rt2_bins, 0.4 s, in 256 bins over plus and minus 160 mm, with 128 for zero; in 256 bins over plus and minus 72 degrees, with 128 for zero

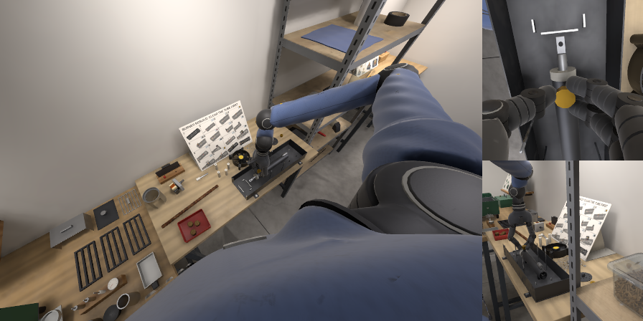R 522 -327 926, 0 0 -100, 100 7 0, 11, tips 0 -18 176, 15 13 177, -15 18 178. Base. Head -24 55. Camera 122 -38 1726, 52 -23 -82, -41 -91 0

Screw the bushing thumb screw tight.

0 127 128 127 128 128 152 255 128 128 128 128 131 129 128 127 128 128 128 128 128 128
